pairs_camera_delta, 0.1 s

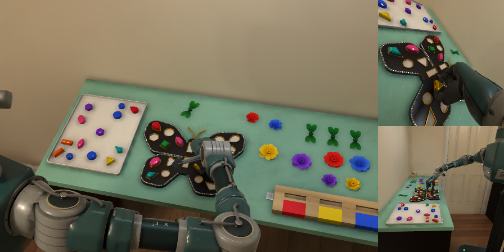R 34 120 1422, 4 62 78, -28 -74 61, 15, tips 16 26 124, 16 67 125, 6 45 63, -10 43 56, -22 42 51. Base. Camera 1967, -4 -65 -76

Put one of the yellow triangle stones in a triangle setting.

position x=+0 y=-3 z=-2 grip=+3 thumb thumb_x=+0 thumb_y=-2 thumb_z=+0 index index_x=+0 index_y=+1 index_z=+0 middle middle_x=+0 middle_y=+0 middle_z=+0 ring ring_x=+0 ring_y=+0 ring_z=+0 little little_x=+0 little_y=+0 little_z=+0 | base forward=+0 left=+0 turn_left=+0.0
